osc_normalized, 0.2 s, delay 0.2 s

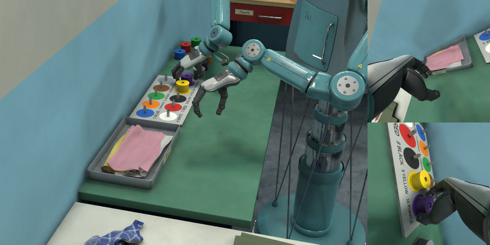R 427 -357 33, -3 -41 -91, 100 -8 0, 57, tips 15 10 124, 21 82 125, 4 82 126. L 554 109 148, 13 0 -99, -99 5 -13, 50, tips 15 -15 124, 21 -79 125, 4 -79 125. Base. Camera 1188 1389 917, -34 -80 -49, -92 38 2

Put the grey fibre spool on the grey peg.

[0.000, 0.000, 0.062, 0.000, 0.000, 0.000, -0.21, 0.000, 0.000, 0.000, 0.000, 0.000, 0.000, 0.000, 0.000, 0.000, 0.000, 0.000, 0.000, 0.000, 0.000, 0.000, -0.04, 0.000, 0.000, 0.000, 0.000, 0.000, 0.000, 0.000, 0.000, 0.000, 0.000, 0.000, 0.000]
